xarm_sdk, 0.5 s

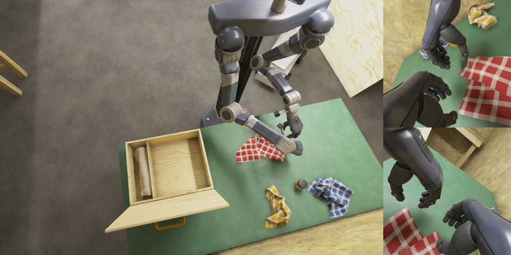R 509 74 934, -5 4 -100, 11 99 3, 36, tips 15 21 124, 21 72 125, 4 72 125, -12 73 121, -27 75 110. L 414 112 921, 2 -2 -100, -97 -26 -2, 33, tips 15 -23 124, 21 -71 125, 4 -71 125, -13 -72 121, -28 -74 109. Base. Camera 710 -538 2060, -38 9 -92, 24 97 0
right.set_servo_cartesian([509.4, 73.5, 934.4, 178.3, -3.3, 173.6])
right.set_gripper_position(316)
right.move_thumb(15.1, 21.4, 124.3)
right.move_index(21.2, 71.9, 125.5)
right.move_middle(4.1, 72.1, 125.1)
right.move_ring(-12.5, 72.7, 121.4)
right.move_little(-27.5, 75.2, 109.5)
left.set_servo_cartesian([414.4, 112.0, 920.7, -178.9, -1.2, -75.0])
left.set_gripper_position(289)
left.move_thumb(15.3, -23.1, 124.0)
left.move_index(21.1, -70.7, 125.5)
left.move_middle(4.2, -70.8, 125.1)
left.move_ring(-12.6, -71.8, 121.4)
left.move_little(-27.8, -73.9, 109.4)
base.move(0.0, 0.0, 0.0)

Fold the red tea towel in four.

right.set_servo_cartesian([517.5, 80.4, 914.4, 178.1, -3.0, 182.0])
right.set_gripper_position(314)
right.move_thumb(15.2, 21.1, 124.3)
right.move_index(21.2, 71.5, 125.5)
right.move_ring(-12.5, 72.6, 121.5)
right.move_little(-27.5, 75.1, 109.5)
left.set_servo_cartesian([418.3, 87.3, 905.6, -178.8, -1.0, -73.2])
left.move_thumb(15.4, -22.8, 124.1)
left.move_index(21.1, -70.0, 125.2)
left.move_middle(4.2, -71.0, 124.8)
left.move_ring(-12.6, -71.7, 121.5)
left.move_little(-27.7, -73.7, 109.4)
base.move(0.0, -0.2, 0.0)
